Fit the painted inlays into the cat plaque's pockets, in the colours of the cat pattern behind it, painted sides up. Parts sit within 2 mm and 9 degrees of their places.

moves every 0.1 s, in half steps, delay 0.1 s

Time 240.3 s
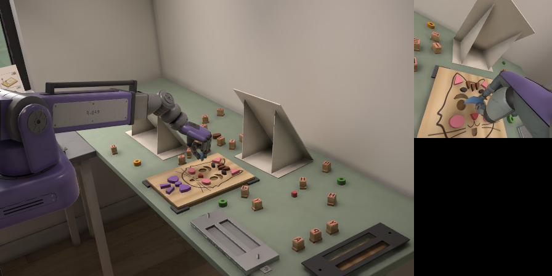C525 R486700643498600500600502503000t515538622i517558622m507532570r492528564l483531557e444641620

R565544455500482498500
R538550472
R517544487
R503528497
R500512498
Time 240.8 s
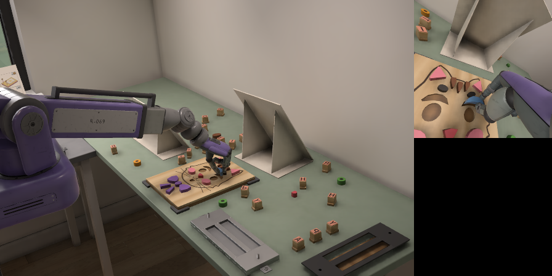C525 R496710637499600500599501512000t515538622i517558622m507532570r492528564l483531557e452650614

R500502498500498500500
hold
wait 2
R499500496
R499504496
R499506496500500502500
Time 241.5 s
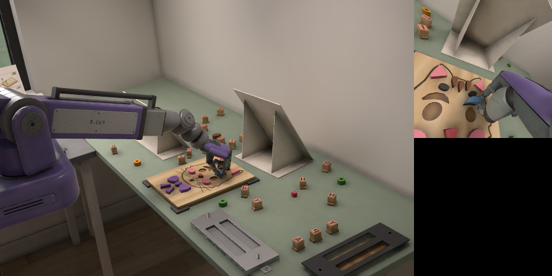C525 R496711637499600500599501512000t515538622i517558622m507532570r492528564l483531557e452651614

R500506498
R500504498
hold
hold
hold
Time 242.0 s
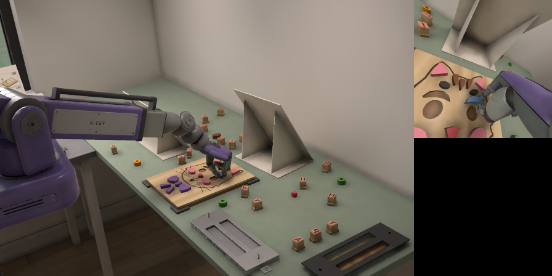C525 R496712637498600500599502512000t515538622i517558622m507532570r492528564l483531557e453652614

Rt501506498i500495499r500500499
R500498498502500500500t501500500i500501500r500501500l501500500
Rt500499500r499500500l500500499
Rr500500499l499500500
Rt500499500i500500501r500500499l500500501
R501496498i500501500l500500501
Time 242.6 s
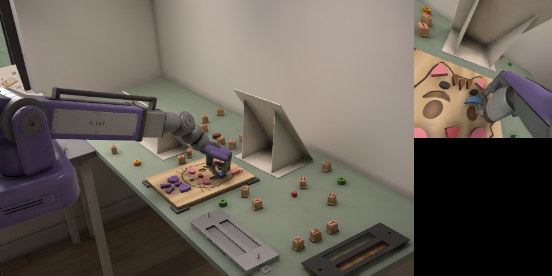C525 R496712637498600500599502512000t515537622i516560622m507532570r492529564l482531556e453652613

R501480498t500495500i499504501m500500501r500500501l501500501
R505462495500498500500t500492500i499507501m500500506r499501505l500500505
R523448484500494500500t500491500i499507501m500502510r499501506l500501509
R547442472500490500500m500502507l500500506
R574454457500484500500m500501504r500500506l500500506
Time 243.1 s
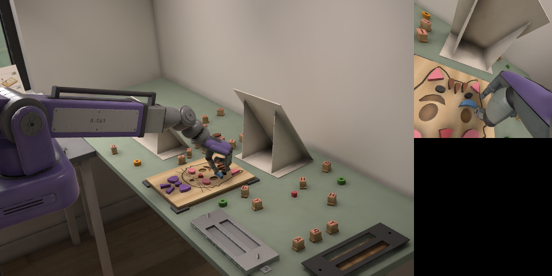C525 R499704635498600500599502515007t515528622i515568623m507533578r492530570l482531562e457644610

R594470446500478498500m500501503r500500505l500500505
R604486439500474498500m500501503
R608494436500474498500m500501503r500501502
R608498436501476498500m500501503r500501502l500501502
R606500438501476498500m500502505l500501502
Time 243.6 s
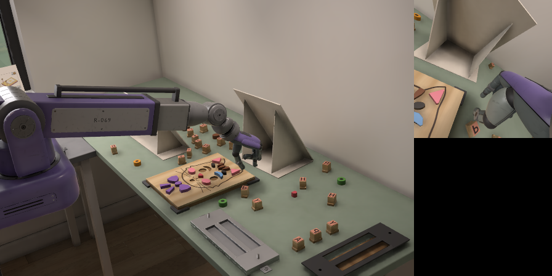C525 R524699621498600500594502535010t515526622i515569623m507534582r492530576l482531568e482641594

R602504439501476498500l500501502
R595510443500478498500l500501502
R577522454500482498500r500501500
R557532465500486498500
R530534480
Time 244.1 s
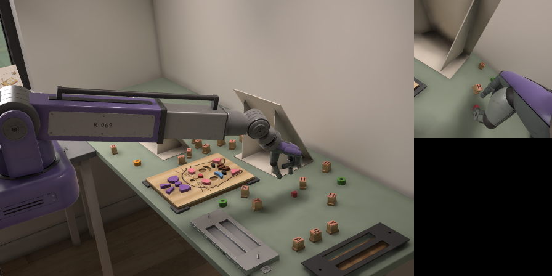C525 R548702607499600500585501553011t515526622i515569623m507536587r492531578l482532570e505646581

R510528491501498498500
R501516498
R498504499
hold
hold
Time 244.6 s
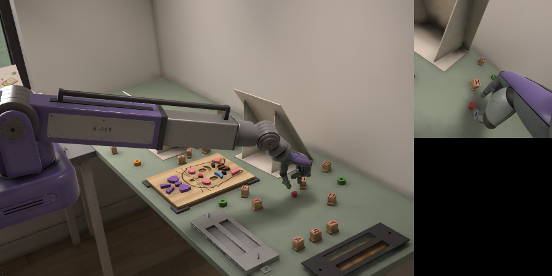C525 R551707605500600500584500554011t515526622i515569623m507536587r492532578l482532570e507650580

hold
hold
hold
R498498499
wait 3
R498514500
R498532500
R500538500
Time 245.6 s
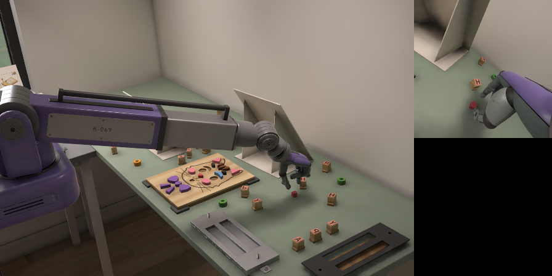C525 R551710606500600500584500554011t515526622i515569623m507536587r492532578l482532570e507653580

R500532498
R500518498
hold
hold
hold
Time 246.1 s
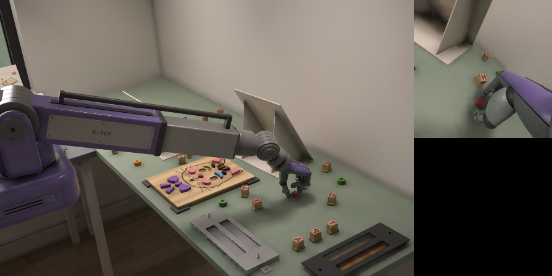C525 R551715606500600500584500554011t515526622i515569623m507536587r492532578l482532570e507657580

Rt500503500i500495499
Rt500505500i501494499
hold
Rt500504500i500498500
Rt500504500i500496500
Rt500504500
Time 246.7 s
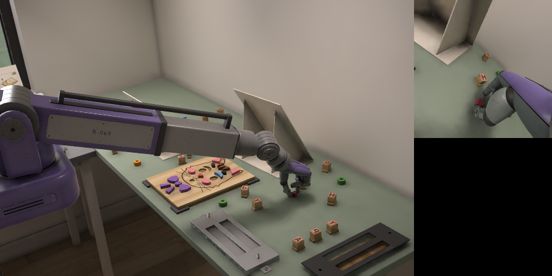C525 R551715606500600500584500554002t515532622i516562622m507536587r492532578l482532570e507657580

Rt500504500i500499500
Rt500502499i500498500
Rt500507497i501493498m500499497r500499497l501500498
Rt501510496i502488497m500498496r500499496l502499496
Rt501511496m500498496r500499496
Rm500498496r500499496l502499496
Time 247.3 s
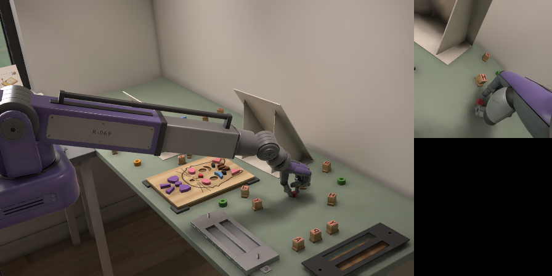C525 R551715606500600500584500554000t515535621i516560622m507535584r492531575l483532567e507657580

Rm500498496r500499496l501499496
Rm500499496r500499496l501499496
Rm500499496r500499496l501499496
R498488499m500499496r500499496l501500496
R498468499m500499496r500499496
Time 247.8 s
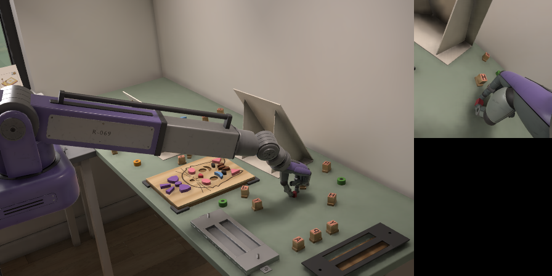C525 R551715606500600500584500554000t515535621i516560622m507533578r492529570l484530561e507656580

R486444503500506500500m500499496r500499496
R468424512500518500500m500500496r500499496l500501498
R440430523498534500500
R411450533498552500500
R395474541500562500500m500501497r499501498
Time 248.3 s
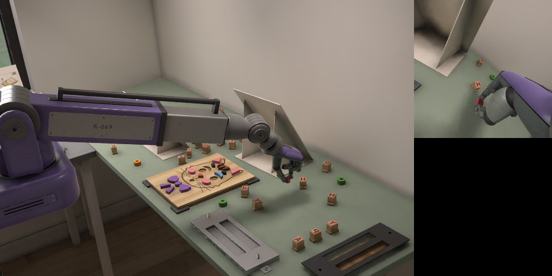C525 R542701609500600500592500539000t515535621i516560622m507532572r492528565l483531557e492643588

R388488545500566498500
R387496543498568499500
R387498543498568500500
R387500543498566500500
R388502545498566500500
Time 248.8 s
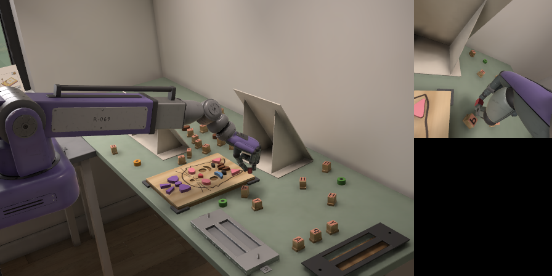C525 R513698620501600500598499480000t515535621i516560622m507533570r492529565l483531557e463641610

R386502545499568502500
R385502543499568502500
R389504542499566502500
R391512542499566504500
R406526536499556504500
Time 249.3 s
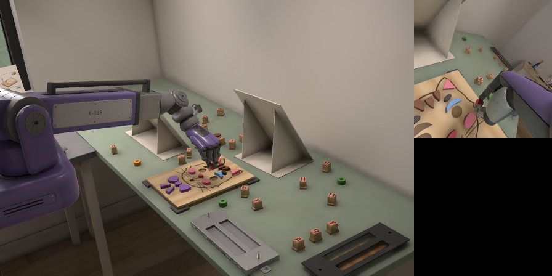C525 R484699632502600499569498428000t515535621i516560622m507533570r492529565l483531557e445642632

R432544525499540504500
R460552514499524504500t502510496r500500498
R483546506
R494530501
R500512498
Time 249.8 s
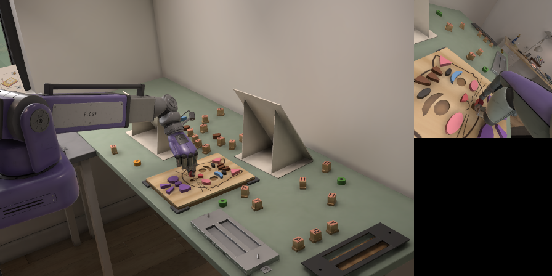C525 R471709637500600499548499412000t516535621i516560622m507533570r492529565l483531557e442651640

R500504498
R500500498
hold
hold
R500502500498498500500
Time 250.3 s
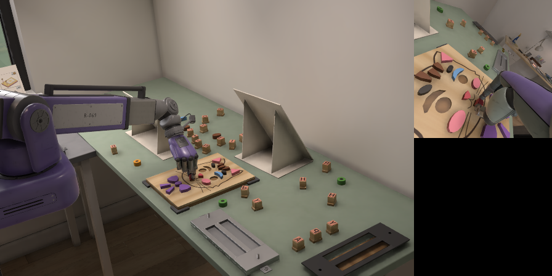C525 R471710637499600499548499412000t516535621i516560622m507533570r492529564l483531557e442652640

R500506500
R500508498498498500500
R500506498
hold
hold
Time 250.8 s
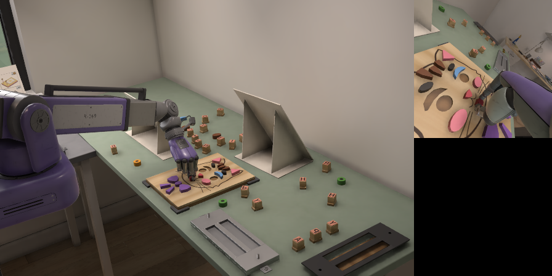C525 R471712637499600497549498413000t516535621i516560622m507533570r492529564l483531557e442653641

hold
Rt501505499i501494499r500500499
R500500498501500498500t500501500i500499500r500500501
Rt500499500i500501500r499500500
Rr500500499
Rt500499499i500501500r500500499
R501494498t500498500i500501500
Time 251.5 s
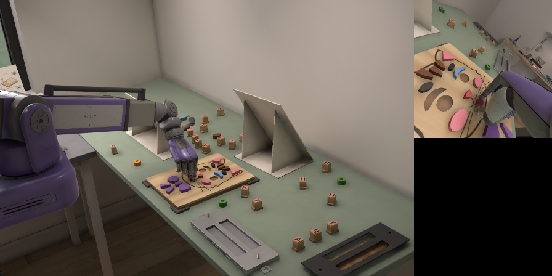C525 R471712637500600498550498413000t516533621i516562622m507533570r492528565l483531557e441654640

R500478498t500495500i499505501m500500501r500500501l500500501
R496458501500498502500t500491501i499509501m500502505r500500504l500500502
R477442516500492502500t500489501i499511501m500501510r499502509l499500509
R454438532500486500500m500502512l500500506
R426456552500478500500r499502507l500501509
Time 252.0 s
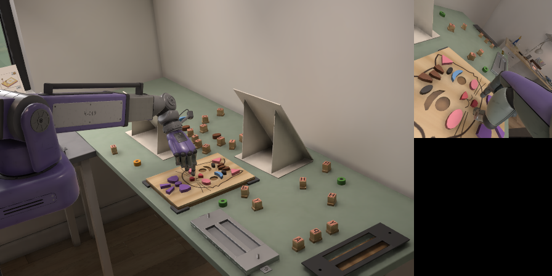C525 R468703639499600498553498415015t516523622i515572623m507534577r492529572l482531562e436644642

R405478565502472500500m500501503r500501503l500501506
R396490571504470501500m499501503r500501503l500501506
R395492574506470500500m499501504l500501502
R400496579504478501500m500501503l500501502
R404500586502488501500
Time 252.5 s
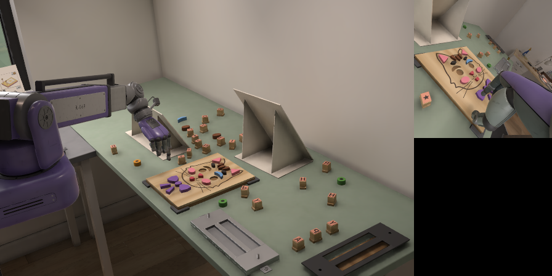C525 R443698657501600500572499430020t515520622i515574623m506536586r491531578l482532569e411641652

R410506593
R418512591
R434524574
R450534554500500502500
R472538530
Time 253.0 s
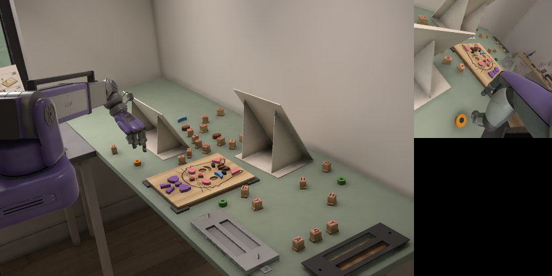C525 R422702679501600500574500433020t515520622i515574623m507536586r491532578l482532570e395646672

R488532511
R498518500
R500506498
hold
hold
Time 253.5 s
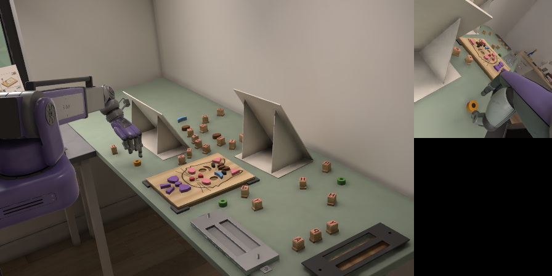C525 R420707682500600500574500433020t515520622i515574623m507536586r491532578l482532570e394650673

hold
hold
R502498500
R504498499
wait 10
R499516496500502500500
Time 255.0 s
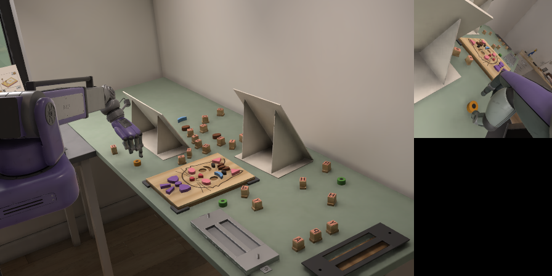C525 R420707682500600500574500433020t515520622i515574623m507536586r491532578l482532570e394650673

R499534496
R500540498
R500534498
R500518498
hold
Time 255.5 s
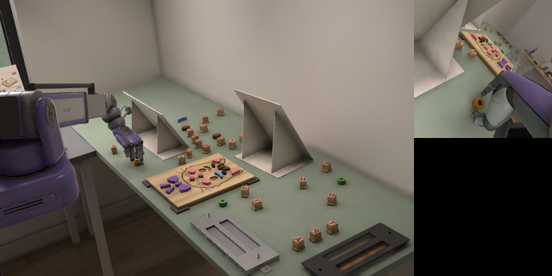C525 R420716682500600500573500432020t515520622i515574623m507536586r491532578l482532570e394657674

R501500498
hold
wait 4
Rt499503500i500491499
Rt499505500
Rt500505500
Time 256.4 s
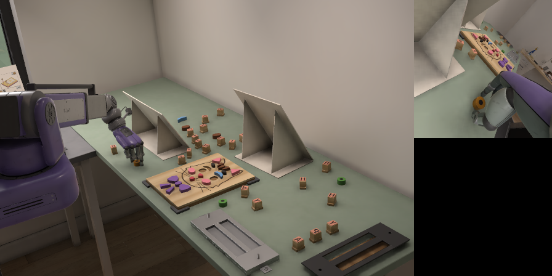C525 R420716682500600500573500432014t515523622i515567623m507536586r491532578l482532570e394657674

Rt500505500
Rt500505500
Rt500505500
Rt500503499i500501500
Rt501506497i501495499m500499497r500499497l500500498
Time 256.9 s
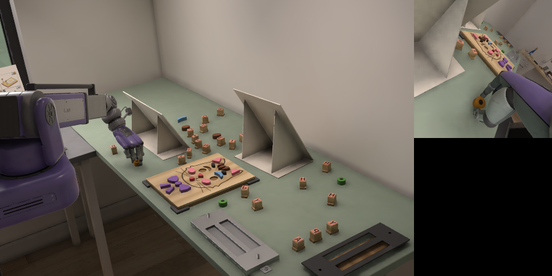C525 R420716682500600500573500432009t515528622i515567623m507536586r491532578l482532570e394657674

Rt501510496i502489498m500498496r500499496l501499496
Rt501509497m500498496r500499496
Rm500498496r500499496l502500496
Rm500498496r500499496l501500496
Rm500499496r500499496l501500496
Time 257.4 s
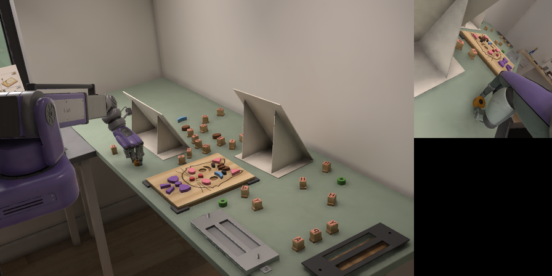C525 R420716682500600500573500432006t515529621i516566622m507533580r492530573l483532564e394657674

Rm500499496r500499496l501499496
Rm500499496r500499496l500500496
R500490498m500499496r500499496l500500496
R501474498m500499496r500499496
R507456494m500499496r500500496
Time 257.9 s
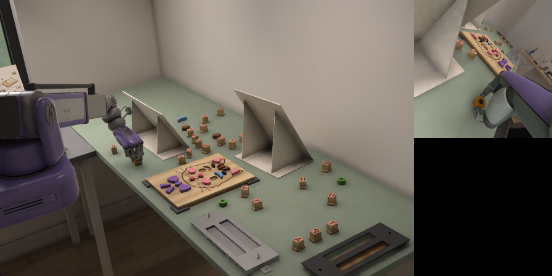C525 R420714681500600500573500432005t515529621i516566622m507532574r492528567l483531558e394655674

R519434485500496500500
R540428469500492498500m500500497r500500497
R566440450500488498500
R585462437500486498500
R596478430501484498500
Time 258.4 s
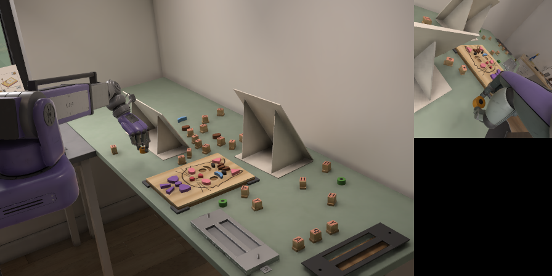C525 R433699672500600500579500438005t515529621i516566622m507532570r492528565l483531556e404642662

R597490426501484498500
R598494422499486496500
R597494426499494496500
R600496431499508496500
R606500436497520497500
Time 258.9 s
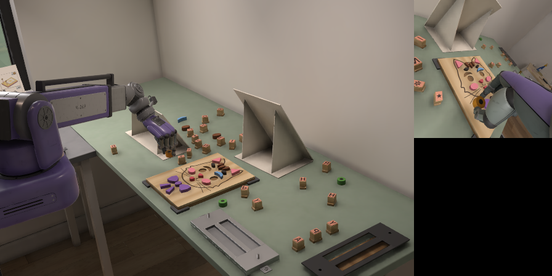C525 R458697654502600500582499443005t515529621i516566622m507532570r492528565l483531556e423641644

R609504440497524497500
R607510442498524499500
R602518445498522499500
R587530453498520499500
R562544468500514498500
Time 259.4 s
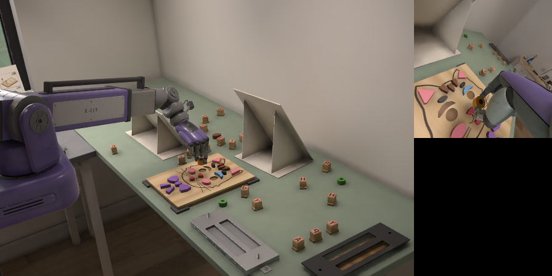C525 R485701639502600498570497428005t515529621i516566622m507532570r492528565l483531556e448644638

R536550481500508498500
R516542490
R503528495
R500512500
hold
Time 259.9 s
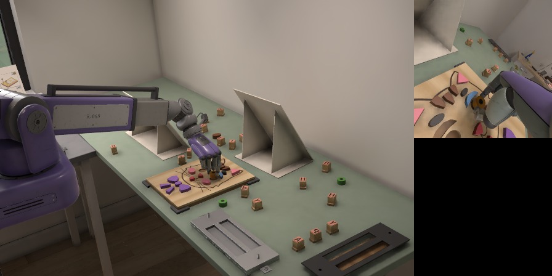C525 R489710637502600497567497426005t515529621i516566622m507532570r492528565l483531556e452653638

hold
hold
R500500498496502501500
R500502498494502501500t502508498m500501499r500501498
R500506498
R499506496
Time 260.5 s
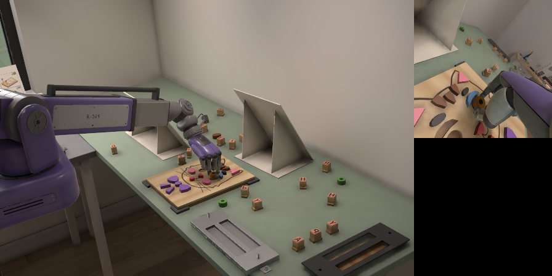C525 R489711637502600495566495425006t516529621i516565622m507532570r492529565l483531556e453654639

hold
R500500498
hold
hold
Rt500504499i500495499r500500499
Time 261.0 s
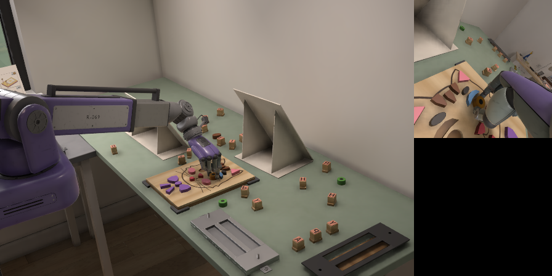C525 R489712637502600495566495425006t516529621i516566622m507533570r492529564l483531556e453654639

Rt499500500i500499500r500500501l501500500
Rt500499500i500501500r499500500l500500499
Rr500500499l499500500
Rt500499500i500501500r500500499l500500501
R500496498t500499500i500501500l500500501
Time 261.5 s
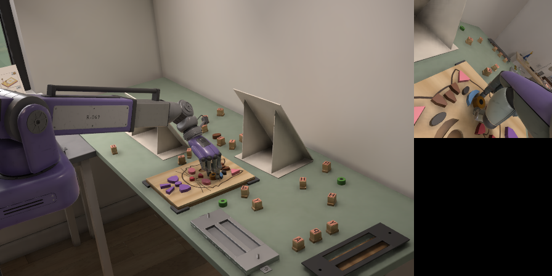C525 R489712637502600495566495425008t516527622i516568623m507533570r492529564l482531556e453654639

R500480498t500497500i500503500
R500462500500496500500i500502500
R498442507500480500500t500496500i500503500m500500506r500501505l500501504
R498430517500460500500m500501505r500501506l500500506
R497436528502440500500i500502500m499502511l500500507
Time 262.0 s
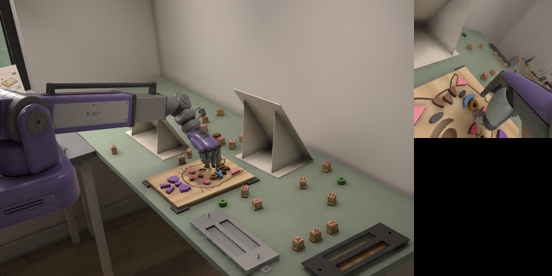C525 R489701639502600495577495436014t515523621i516571623m507533574r492530569l482532560e450645637

R494452534502426500500i499502500m500501506r499501508l500501510
R493468539502418501500m500500507r499501503l500501508
R493474539502418501500m500501505r499501503
R495478538502418501500r500501503
R495478538502416501500m500501503l500501502
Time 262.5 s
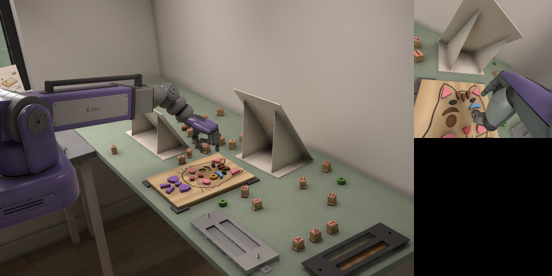C525 R488692649503600497600497501017t515522621i515573623m507534584r491531577l482532569e444637627

R495478538502416501500m500501502
R495478538504420501500m500501502
R496480534504428501500
R497482528502440501500m499501501
R499486521502454501500
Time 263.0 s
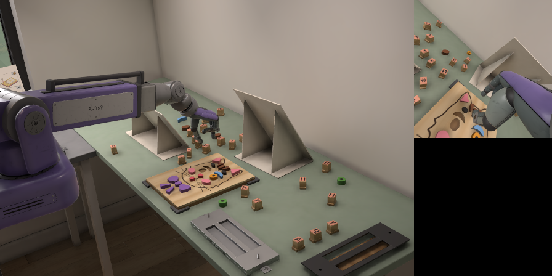C525 R486687659503600499577498563017t515522621i515573623m506535586r491532578l482533570e449632621

R500490515502466501500
R500494506502480501500
hold
hold
hold
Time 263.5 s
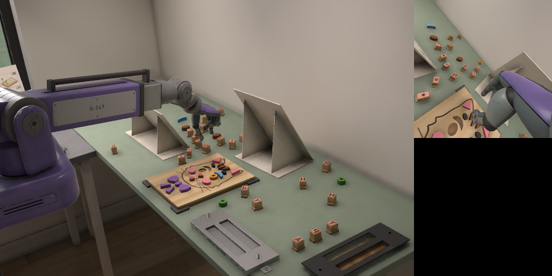C525 R486686661502600501566498575017t515522621i515573623m506536586r491532578l482533570e452631620

hold
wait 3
B500503500
B501510500
R498500499 B503519500
B505529500
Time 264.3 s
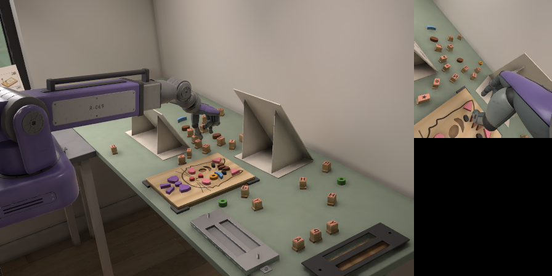C525 R485686665502600501566498575017t515522621i515573623m506536586r491532578l482533570e451631624

B506539500
B507548500
B508555500
B509560500
B510564500
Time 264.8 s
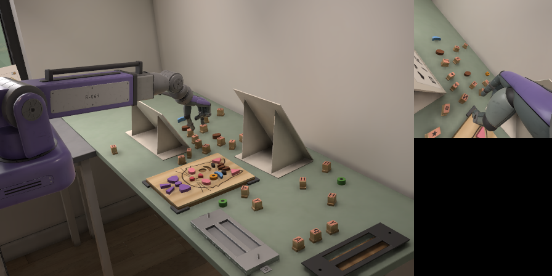C525 R476686691502600501566498575017t515522621i515573623m506536586r491532578l482533570e442632649

B510567500
B510568500
B510566500
B510563500
B509559500
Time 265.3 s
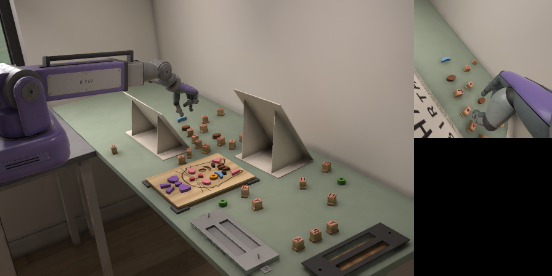C525 R465686725502600501566498575017t515522621i515573623m506536586r491532578l482533570e431631683

B508552500
B507546500
B505537500
B504528500
B503518500
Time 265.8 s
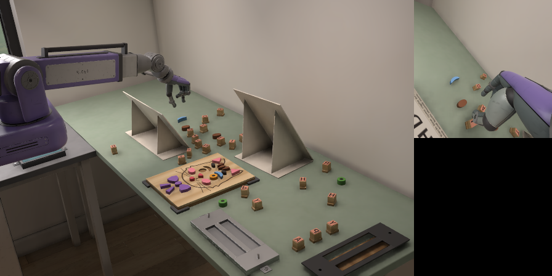C525 R458686747502600501566498575017t515522621i515573623m506536586r491532578l482533570e424631705

hold
hold
hold
hold
hold
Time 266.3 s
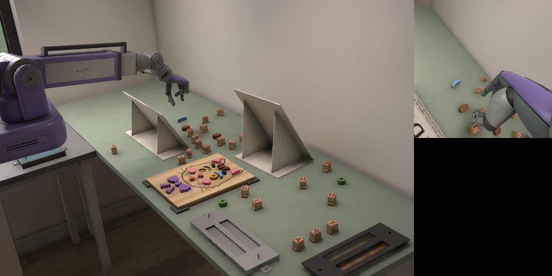C525 R457686748502600501566498575017t515522621i515573623m506536586r491532578l482533570e424631707

hold
hold
R499500504500488500500t500503500i500499500
R499504511500474500500t500504500i500497500
R499510521500456500500
R497514528500440502500t499503500
